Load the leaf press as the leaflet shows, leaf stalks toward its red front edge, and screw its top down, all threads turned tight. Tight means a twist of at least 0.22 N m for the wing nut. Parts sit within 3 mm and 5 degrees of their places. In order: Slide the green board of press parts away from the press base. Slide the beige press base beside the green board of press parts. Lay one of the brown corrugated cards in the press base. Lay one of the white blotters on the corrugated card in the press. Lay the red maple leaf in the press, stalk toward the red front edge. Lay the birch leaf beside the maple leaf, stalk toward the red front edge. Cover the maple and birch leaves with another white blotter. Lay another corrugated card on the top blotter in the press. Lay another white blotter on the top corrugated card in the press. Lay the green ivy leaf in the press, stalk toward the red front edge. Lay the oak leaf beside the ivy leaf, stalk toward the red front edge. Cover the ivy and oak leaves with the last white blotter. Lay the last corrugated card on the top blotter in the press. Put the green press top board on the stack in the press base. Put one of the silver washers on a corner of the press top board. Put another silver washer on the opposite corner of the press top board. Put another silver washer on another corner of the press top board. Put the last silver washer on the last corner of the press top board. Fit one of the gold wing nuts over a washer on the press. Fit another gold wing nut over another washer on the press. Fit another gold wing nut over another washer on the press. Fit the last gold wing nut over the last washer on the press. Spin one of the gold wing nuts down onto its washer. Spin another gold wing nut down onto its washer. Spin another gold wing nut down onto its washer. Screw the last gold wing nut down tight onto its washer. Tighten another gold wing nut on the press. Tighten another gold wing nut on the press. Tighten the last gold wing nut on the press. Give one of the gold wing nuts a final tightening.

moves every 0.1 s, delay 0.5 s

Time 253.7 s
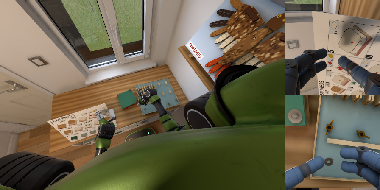C564 R502721335503599515592491539023t500480629i512519630m488519630e551652255 L416679299440537571513592463018t500518646i512483646m488483647e432637181 E480564

hold
R500500500500501500500
R500500500
hold
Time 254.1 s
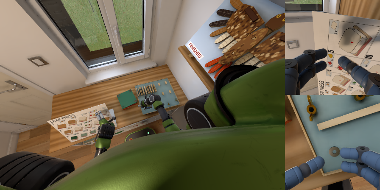C564 R505731327498600500600502494023t500480629i512519630m488519630e552651249 L416679299440537571513592463018t500518646i512483646m488483647e431637181 E480564

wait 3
R500500500
hold
hold
R499509499
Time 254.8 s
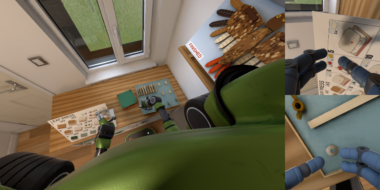C564 R506732327497600500600503492023t500480629i512519630m488519630e552651248 L416679299440537571513592463018t500518646i512483646m488483647e431637181 E480564

R499518498
R500522498
R501520499
R501512500501500500500
hold
R500502500
hold
Rt500499501
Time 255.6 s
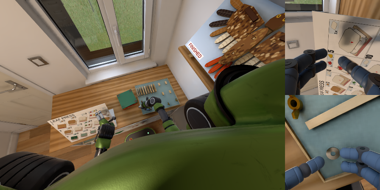C564 R505737327497600500600503492023t500480629i512519630m488519630e552651250 L416679299440537571513592463018t500518646i512483646m488483647e431637181 E480564

hold
Rt500504501i500495500m500495500
hold
hold
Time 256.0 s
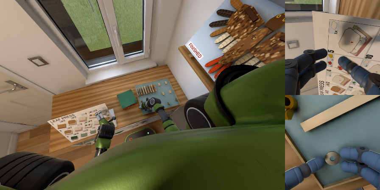C564 R505739327497600501600503492022t500480629i512519630m488519630e552651251 L416679299440537571513592463018t500518646i512483646m488483647e431637181 E480564

Rt500504500i500495500m500495500
Rt500504500i500495500m500495500
Rt500504500i500495500
Rt500500501i500499500m500499500
Rt500502499i500499499m500499499
